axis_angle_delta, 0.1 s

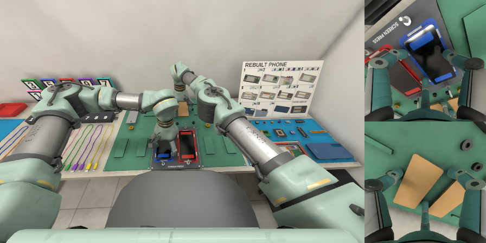R 647 11 16, 0 0 -100, -3 100 0, 101, tips 0 -59 147, 51 29 147, -51 29 147. L 396 67 33, -3 4 -100, -3 100 4, 84, tips 0 48 147, 42 -24 147, -46 -25 147. Base. Head 0 48. Camera 106 1 518, 67 0 -75, 0 -100 0

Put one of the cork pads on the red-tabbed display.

right position: 0.0 0.0 0.0; rotation: -0.61 0.79 0.12 0.1; gripper: 10.2; thumb: 0.0 0.0 0.0; index: 0.1 0.0 0.0; middle: 0.0 0.0 0.0
left position: -0.1 -0.2 0.0; rotation: -0.77 -0.61 0.21 2.7; gripper: 8.1; thumb: 0.0 0.0 0.0; index: 0.1 0.0 0.0; middle: 0.4 0.1 0.0
base: 0.0 0.0 0.0
